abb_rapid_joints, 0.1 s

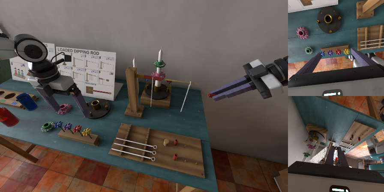R joints 97 49 -100 71 -41 72 94, 555 -187 228, 1 71 -71, -99 -12 -13, 15. L joints -30 117 21 112 108 -71 31, 395 383 171, 0 0 -100, 0 -100 0, 128. Torso joints 386. Base. Camera 151 18 552, 71 16 -68, 22 -98 0
T_ROB_R: MoveAbsJ [96.8,49.0,-99.8,71.3,-40.9,72.2,93.8], vmax, fine, tool0;
T_ROB_R: g_MoveTo 14.8;
T_ROB_L: MoveAbsJ [-30.0,117.2,20.9,112.2,108.1,-70.8,31.1], vmax, fine, tool0;
T_ROB_L: g_MoveTo 128.0;
Set_torso [386.1];
Set_base [0.0,0.0,0.0];

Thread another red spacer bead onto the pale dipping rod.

T_ROB_R: MoveAbsJ [98.5,44.5,-100.4,63.2,-39.0,75.8,102.0], vmax, fine, tool0;
T_ROB_R: g_MoveTo 0.0;
